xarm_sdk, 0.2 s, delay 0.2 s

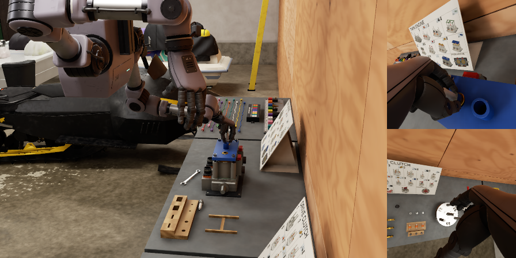R 376 -456 1452, -40 23 -89, 71 -54 -46, 96, tips 15 -12 123, 26 105 124, 5 106 125, -16 106 122, -40 102 103. L 399 520 996, -1 0 -100, -67 -74 1, 14, tips 15 -32 124, 22 -63 125, 5 -60 125, -12 -42 56, -27 -38 52. Base. Camera 575 -1444 1753, -16 93 -33, 99 16 -2
right.set_servo_cartesian([376.4, -455.9, 1451.7, -152.7, 2.8, 54.2])
right.set_gripper_position(850)
right.move_thumb(15.1, -12.1, 123.1)
right.move_index(25.9, 105.4, 124.4)
right.move_middle(5.0, 106.3, 125.3)
right.move_ring(-16.1, 106.2, 121.7)
right.move_little(-39.7, 102.0, 103.2)
left.set_servo_cartesian([399.1, 519.8, 996.3, 179.7, 0.6, -42.5])
left.set_gripper_position(126)
left.move_thumb(15.1, -32.1, 124.3)
left.move_index(21.9, -62.7, 125.3)
left.move_middle(5.0, -59.8, 124.6)
left.move_ring(-11.7, -41.9, 56.3)
left.move_little(-27.4, -38.4, 52.0)
base.move(0.0, 0.0, 0.0)

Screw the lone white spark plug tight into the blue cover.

right.set_servo_cartesian([376.6, -456.0, 1451.6, -152.7, 2.8, 54.3])
right.move_thumb(15.0, -12.0, 123.1)
left.set_servo_cartesian([399.1, 519.8, 996.7, 179.9, 0.1, -89.6])
left.set_gripper_position(0)
left.move_thumb(16.9, -46.5, 119.4)
left.move_index(20.9, -55.2, 123.2)
left.move_middle(5.0, -56.3, 123.0)
left.move_ring(-11.7, -42.8, 55.4)
left.move_little(-27.3, -39.4, 51.1)
base.move(-0.2, -0.1, 0.0)
